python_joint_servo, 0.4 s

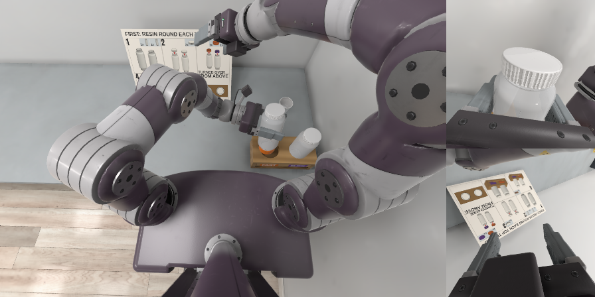R joints -19 3 -2 119 57 32 148, 437 42 410, 42 61 -67, -28 79 54, 78. L joints -26 7 81 67 -81 -83 -144, 298 -167 236, -25 -97 -5, -95 24 20, 70. Torso joints 787. Base. Head 2 68. Camera -2 1 778, 37 1 -93, 3 -100 0
right.servo_j([-0.327, 0.056, -0.037, 2.077, 0.994, 0.552, 2.574])
right.gripper.move(0.078)
left.servo_j([-0.446, 0.129, 1.406, 1.173, -1.421, -1.447, -2.508])
left.gripper.move(0.070)
torso.move(0.787)
base.move(0.000, 0.000, 0.000)
head.move(0.035, 1.185)

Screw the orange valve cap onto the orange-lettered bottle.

right.servo_j([-0.327, 0.056, -0.037, 2.077, 0.996, 0.553, 2.572])
left.servo_j([-0.531, 0.195, 1.339, 1.051, -1.582, -1.385, -2.568])
left.gripper.move(0.061)
